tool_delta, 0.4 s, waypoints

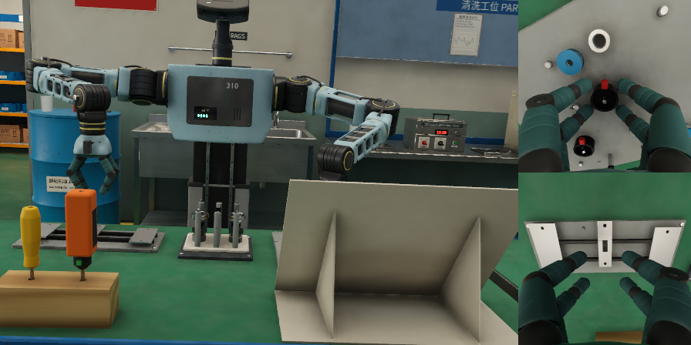R -396 289 1160, 0 100 0, 100 0 3, 39, tips 18 -28 131, 19 27 131, -19 27 131, -19 -27 131. L 187 397 1099, 0 100 0, -93 0 37, 28, tips 19 22 131, 19 -22 131, -19 -22 131, -19 22 131. Base. Camera 415, 1 19 98, 100 -5 0

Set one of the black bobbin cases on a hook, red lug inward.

R500500500500500500501t500500500i500501500m500501500r500500500 L500500500500500500485t500491500i500507500m500510500r500493500 B500500500
